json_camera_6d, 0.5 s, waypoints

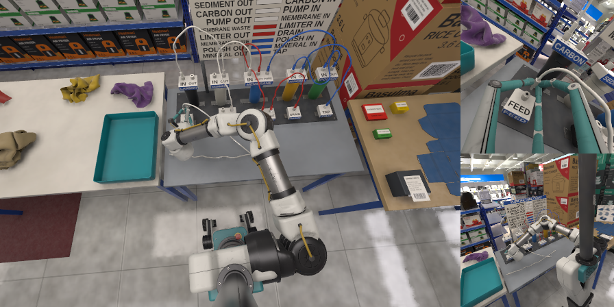R -239 -227 1009, -12 -73 67, 99 -12 5, 5, tips 0 -13 198, 3 6 196, -4 6 197. Base. Camera 1739, 0 -36 -93
{"arm": {"position": [-0.239, -0.227, 1.009], "rotation": [-0.046, -0.668, -0.743, 0.991, -0.123, 0.049], "gripper": 0.005, "thumb": [0.000, -0.013, 0.198], "index": [0.003, 0.006, 0.196], "middle": [-0.004, 0.006, 0.197]}, "base": [0.000, 0.000, 0.000]}

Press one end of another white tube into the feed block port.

{"arm": {"position": [-0.239, -0.223, 1.018], "rotation": [-0.065, -0.712, -0.699, 0.990, -0.134, 0.045], "gripper": 0.031, "thumb": [0.000, 0.014, 0.186], "index": [-0.019, -0.018, 0.181], "middle": [0.022, -0.013, 0.181]}, "base": [0.000, 0.000, 0.000]}
